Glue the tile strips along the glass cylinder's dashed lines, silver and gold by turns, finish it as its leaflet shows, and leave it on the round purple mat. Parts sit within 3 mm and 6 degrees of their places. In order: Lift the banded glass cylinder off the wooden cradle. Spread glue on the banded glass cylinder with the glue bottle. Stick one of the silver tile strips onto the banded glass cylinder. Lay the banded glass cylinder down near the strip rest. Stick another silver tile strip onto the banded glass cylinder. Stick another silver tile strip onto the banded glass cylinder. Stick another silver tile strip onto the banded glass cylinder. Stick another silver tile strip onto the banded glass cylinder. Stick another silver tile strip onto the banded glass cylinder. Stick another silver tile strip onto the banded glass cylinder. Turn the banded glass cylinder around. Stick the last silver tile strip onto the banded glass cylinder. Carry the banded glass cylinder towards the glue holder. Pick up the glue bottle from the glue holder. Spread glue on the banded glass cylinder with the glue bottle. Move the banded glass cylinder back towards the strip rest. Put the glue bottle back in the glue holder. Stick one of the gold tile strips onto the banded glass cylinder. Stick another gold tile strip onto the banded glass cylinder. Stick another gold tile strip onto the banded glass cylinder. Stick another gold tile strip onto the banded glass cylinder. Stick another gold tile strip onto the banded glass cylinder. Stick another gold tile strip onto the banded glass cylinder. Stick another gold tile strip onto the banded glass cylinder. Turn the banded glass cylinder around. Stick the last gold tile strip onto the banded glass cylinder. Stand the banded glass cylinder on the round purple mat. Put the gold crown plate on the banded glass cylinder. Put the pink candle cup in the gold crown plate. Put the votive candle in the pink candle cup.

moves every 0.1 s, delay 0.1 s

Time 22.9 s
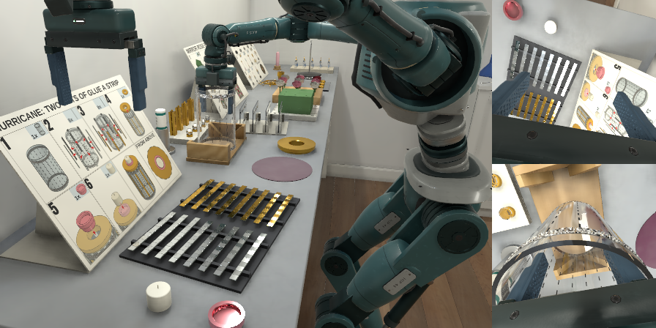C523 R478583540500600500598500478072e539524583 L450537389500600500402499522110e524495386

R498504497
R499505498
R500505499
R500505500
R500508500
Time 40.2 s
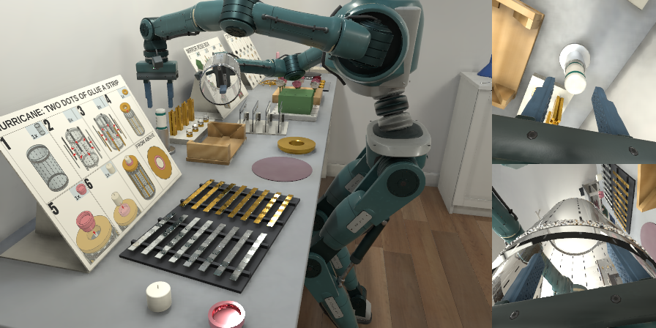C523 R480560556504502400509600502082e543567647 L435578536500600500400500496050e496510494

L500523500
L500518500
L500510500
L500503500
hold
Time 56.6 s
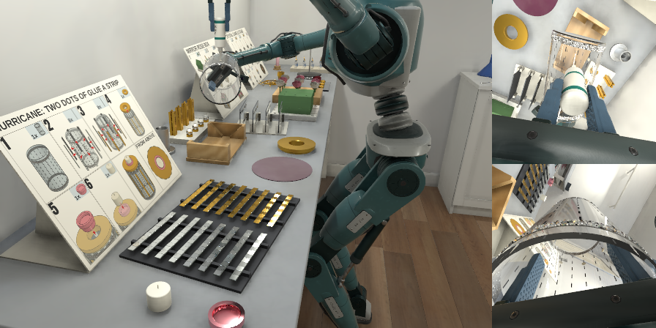C523 R480560556505502400564423502082e538548654 L480523543500600500400500494029e517475478

R500498500 L498495539
L498499545
L499501539
L500506523
L500510508
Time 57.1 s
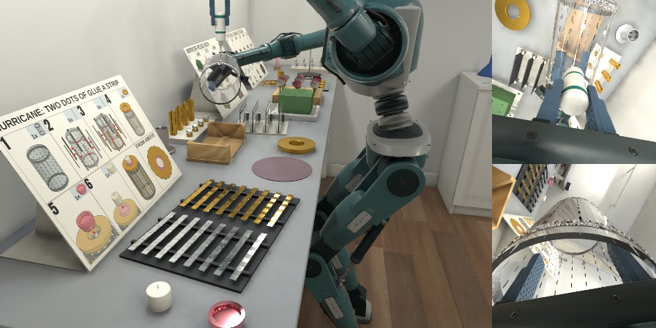C523 R480560556504501400564423502082e538548654 L479521562500600500400500494029e515475496

L500508500
L501502499
L501495500
R501497500499500498500 L501490500
R501498500499500487500 L500491500
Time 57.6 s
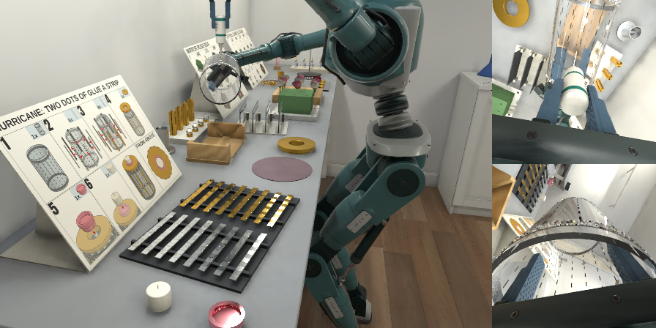C523 R480559556505501400564423502082e538548654 L479522563500600500400500494029e514475497

R500499500499500475500
R500499500500501465500
R500498500500501461500
R501498500500500463500e496487500
R500498500500500469500
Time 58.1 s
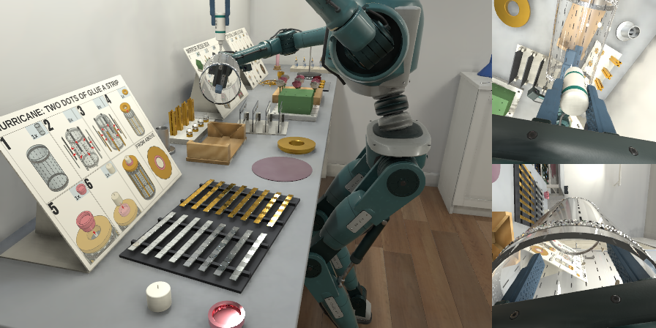C523 R480559556504501400514401499082e537544654 L479521563500600500400500494029e514475497

R500498500499500482500
hold
R501499500499500500500
hold
hold
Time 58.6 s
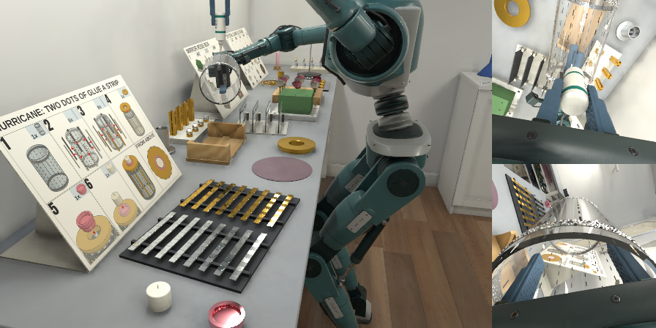C523 R480560556504501400491400498082e536541654 L479521563500600500400500494029e514475497

hold
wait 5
L501506500
L501511500
L500508500
hold
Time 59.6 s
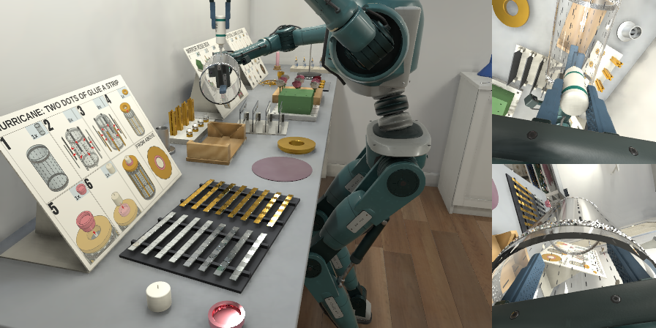C523 R480560556504502400491400498082e536541654 L479524563500600500400500494029e514476497

L501495498
L501490493e505494496
L501490477e506493480
L502495461e505496464
L502499455e505499458
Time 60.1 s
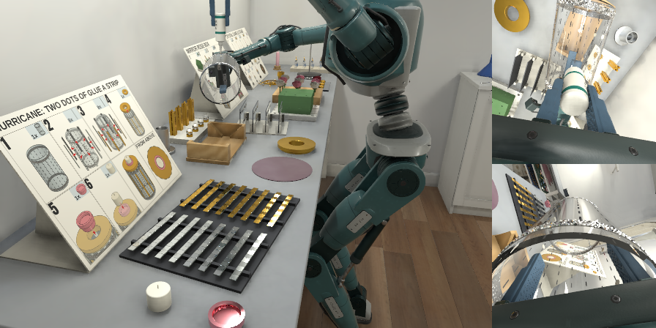C523 R480559557504501400491400498082e536541654 L479521556499600500400499494029e515474493

L502502461e506501464
L502507477
L501511492
L500508500
L500501501
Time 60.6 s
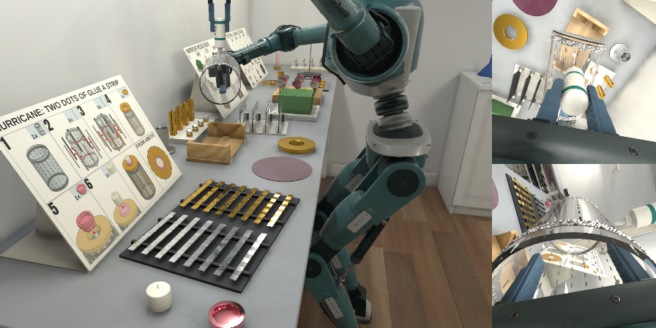C523 R480560556504502400491400498082e536541654 L480524543500600500400500494029e517475478

L501494500
R500497500498500498500 L501490500
R500498500499500487500 L500491501
R500499500499500474500
R501498500499500465500
